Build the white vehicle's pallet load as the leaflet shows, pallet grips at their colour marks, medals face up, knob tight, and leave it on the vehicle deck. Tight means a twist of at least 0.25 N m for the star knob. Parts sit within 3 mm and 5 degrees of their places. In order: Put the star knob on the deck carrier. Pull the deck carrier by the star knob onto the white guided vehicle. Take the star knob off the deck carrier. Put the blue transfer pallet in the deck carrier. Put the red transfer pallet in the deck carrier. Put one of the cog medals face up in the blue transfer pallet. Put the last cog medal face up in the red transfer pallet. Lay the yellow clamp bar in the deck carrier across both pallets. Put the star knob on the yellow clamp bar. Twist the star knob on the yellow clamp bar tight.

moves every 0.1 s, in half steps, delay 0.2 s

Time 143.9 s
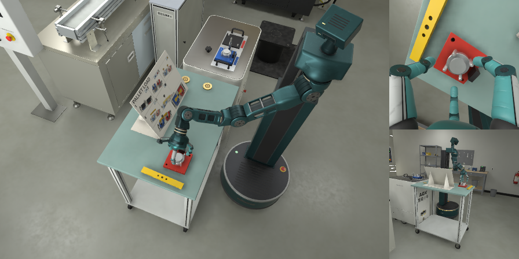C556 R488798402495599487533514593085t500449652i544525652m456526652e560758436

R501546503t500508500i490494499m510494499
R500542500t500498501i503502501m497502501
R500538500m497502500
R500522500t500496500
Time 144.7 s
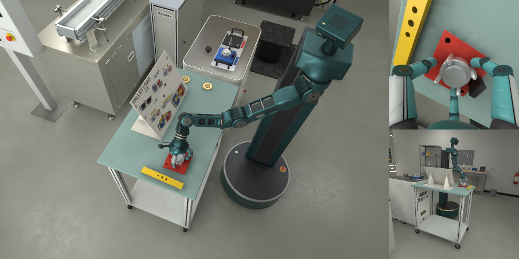C556 R489811403495599487533514593078t500452652i540523652m459524652e562762437

Rt500512500i490494500m510494500
Rt500512500i490494500m510494500
Rt500505500i496498500m501499500
Rt500504499i494497499m505497499
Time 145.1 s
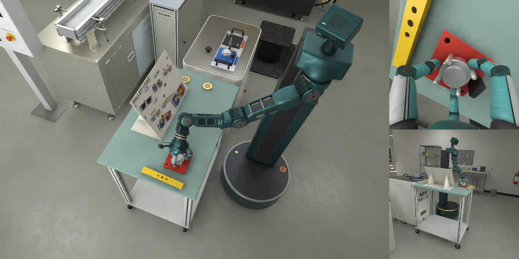C556 R489811403495599487534514593066t500459652i536521652m463521652e562762437

R501504498t500513496i482490494m518490495
Rt500523491i471483487m529483488
Rt500525490i467481485m533481486
Rm532482486
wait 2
R501482498
R503460499499500502500
R501436503499502506500
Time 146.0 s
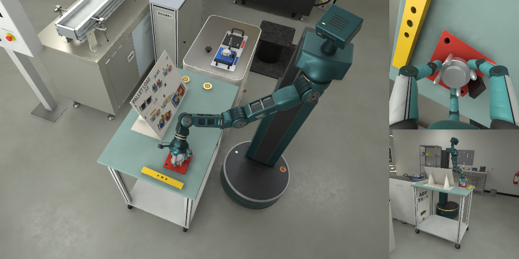C556 R489812403495599487534513593059t500464652i533519652m465520652e562762437

R502422513500504512500
R510416527500508519500
R514420539501510526500
R518418548501514529500
